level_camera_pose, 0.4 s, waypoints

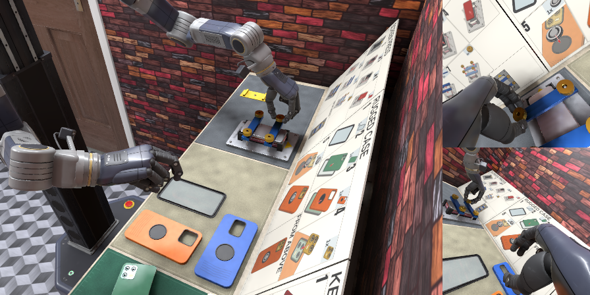R -132 493 469, 51 85 15, 81 -53 24, 37, tips 15 20 125, 24 73 125, 6 73 125, -10 40 66, -21 39 59. L 152 567 781, 0 100 1, -91 -1 41, 18, tips 16 -30 124, 24 -63 125, 6 -62 125, -10 -40 58, -21 -40 52. Base. Camera 635, -2 66 75, 100 3 0
R467623367551585515581447524037t500500500i500500500m500500500r500500500l500500500 L538642445500600501409499541018t500500500i500500500m500500500r500500500l500500500 B500500500

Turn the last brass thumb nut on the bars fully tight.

Rr500501500 L538642445500600501462499593003t500484495i498510497m500506498r499499499l500499499
